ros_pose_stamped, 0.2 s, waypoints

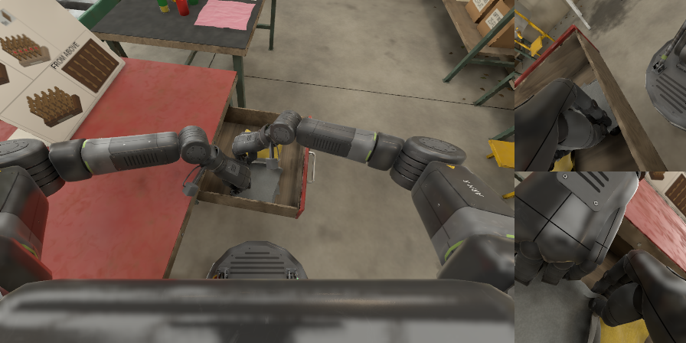R 448 48 723, 1 9 -100, 18 98 9, 0, tips 15 34 124, 21 49 125, 3 48 126, -12 47 122, -27 49 109. L 344 67 722, 2 9 -100, 18 98 9, 0, tips 11 -43 124, 22 -48 125, 5 -53 125, -13 -47 122, -27 -48 109. Base. Head 0 57. Camera 104 1 1309, 46 0 -89, 0 -100 0
right_pose: {position: {x: 0.4480, y: 0.0476, z: 0.7227}, orientation: {x: 0.088, y: 0.995, z: 0.044, w: 0.003}}
right_gripper: {position: 0.0000}
right_thumb: {thumb_x: 0.0154, thumb_y: 0.0344, thumb_z: 0.1241}
right_index: {index_x: 0.0211, index_y: 0.0493, index_z: 0.1253}
right_middle: {middle_x: 0.0030, middle_y: 0.0479, middle_z: 0.1259}
right_ring: {ring_x: -0.0124, ring_y: 0.0472, ring_z: 0.1221}
right_little: {little_x: -0.0274, little_y: 0.0491, little_z: 0.1092}
left_pose: {position: {x: 0.3443, y: 0.0674, z: 0.7223}, orientation: {x: 0.091, y: 0.995, z: 0.047, w: 0.007}}
left_gripper: {position: 0.0000}
left_thumb: {thumb_x: 0.0112, thumb_y: -0.0427, thumb_z: 0.1237}
left_index: {index_x: 0.0216, index_y: -0.0485, index_z: 0.1251}
left_middle: {middle_x: 0.0046, middle_y: -0.0534, middle_z: 0.1248}
left_ring: {ring_x: -0.0129, ring_y: -0.0469, ring_z: 0.1217}
left_little: {little_x: -0.0271, little_y: -0.0484, little_z: 0.1093}
base: {forward: 0.0000, left: 0.0000, turn_left: 0.000}
head: {pan: 0.001, tilt: 1.002}

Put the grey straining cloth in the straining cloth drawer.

right_pose: {position: {x: 0.4510, y: 0.0636, z: 0.7066}, orientation: {x: 0.092, y: 0.994, z: 0.062, w: 0.006}}
right_thumb: {thumb_x: 0.0215, thumb_y: 0.0782, thumb_z: 0.0990}
right_index: {index_x: 0.0179, index_y: 0.0232, index_z: 0.1103}
right_middle: {middle_x: 0.0059, middle_y: 0.0338, middle_z: 0.1175}
right_ring: {ring_x: -0.0123, ring_y: 0.0477, ring_z: 0.1219}
right_little: {little_x: -0.0274, little_y: 0.0493, little_z: 0.1092}
left_pose: {position: {x: 0.3472, y: 0.0844, z: 0.7073}, orientation: {x: 0.091, y: 0.994, z: 0.064, w: 0.009}}
left_thumb: {thumb_x: 0.0221, thumb_y: -0.0843, thumb_z: 0.0965}
left_index: {index_x: 0.0179, index_y: -0.0241, index_z: 0.1118}
left_middle: {middle_x: 0.0051, middle_y: -0.0395, middle_z: 0.1181}
left_ring: {ring_x: -0.0128, ring_y: -0.0467, ring_z: 0.1216}
left_little: {little_x: -0.0275, little_y: -0.0491, little_z: 0.1093}
head: {pan: 0.004, tilt: 1.001}
